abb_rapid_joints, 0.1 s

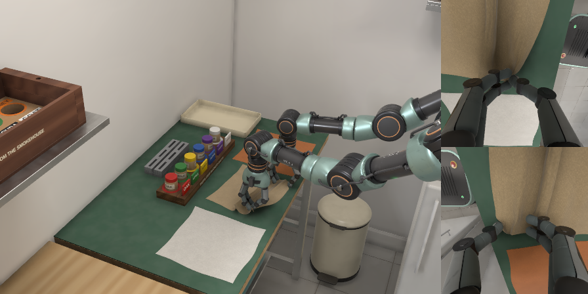R joints 43 -14 39 -10 -82 8, 609 -94 18, 1 1 -100, 100 6 1, 38, tips 0 -28 145, 12 27 147, -12 27 147. L joints 40 -14 46 -11 -87 15, 609 103 36, 1 0 -100, -100 -9 -1, 0, tips 0 -1 143, 12 -12 145, -12 -11 145. Torso joints 804. Base. Camera -33 1274 1106, 47 -70 -54, -83 -56 2
T_ROB_R: MoveAbsJ [42.6,-14.1,38.8,-10.2,-81.9,7.6], vmax, fine, tool0;
T_ROB_R: g_MoveTo 37.8;
T_ROB_R: Set_thumb [0.0,-28.0,145.3];
T_ROB_R: Set_index [11.5,26.8,146.9];
T_ROB_R: Set_middle [-11.5,27.0,146.8];
T_ROB_L: MoveAbsJ [40.5,-13.9,45.9,-10.8,-86.6,14.7], vmax, fine, tool0;
T_ROB_L: g_MoveTo 0.0;
T_ROB_L: Set_thumb [0.0,-0.8,142.8];
T_ROB_L: Set_index [11.5,-12.4,145.0];
T_ROB_L: Set_middle [-11.5,-11.3,145.4];
Set_torso [804.4];
Set_base [0.0,0.0,0.0];

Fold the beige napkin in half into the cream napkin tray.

T_ROB_R: MoveAbsJ [43.2,-14.0,36.9,-10.0,-80.6,7.8], vmax, fine, tool0;
T_ROB_R: g_MoveTo 37.6;
T_ROB_R: Set_thumb [0.0,-28.1,145.2];
T_ROB_R: Set_index [11.5,27.0,146.8];
T_ROB_R: Set_middle [-11.5,27.3,146.7];
T_ROB_L: MoveAbsJ [40.6,-13.9,45.6,-10.8,-86.5,14.7], vmax, fine, tool0;
T_ROB_L: Set_thumb [0.0,-16.0,133.5];
T_ROB_L: Set_index [11.5,0.6,139.7];
T_ROB_L: Set_middle [-11.5,3.3,139.0];
Set_base [-0.1,0.0,0.0];
